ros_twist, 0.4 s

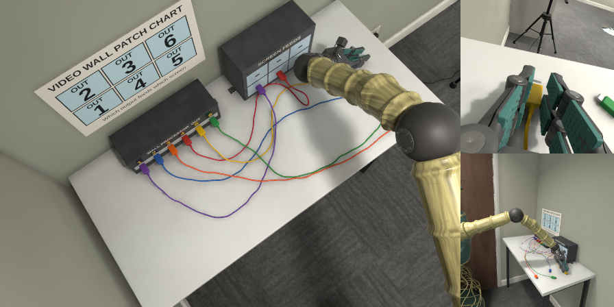R 889 -604 36, -8 -87 -48, -100 9 0, 19. Base. Camera 478 51 1185, 31 -11 -94, -54 -84 -8

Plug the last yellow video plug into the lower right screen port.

twist: {linear: {x: 0.010, y: 0.038, z: 0.068}, angular: {x: 0.00, y: 0.00, z: 0.38}}
gripper: {position: 0.000}
cmd_vel: {linear: {x: 0.000, y: 0.000}, angular: {z: 0.000}}
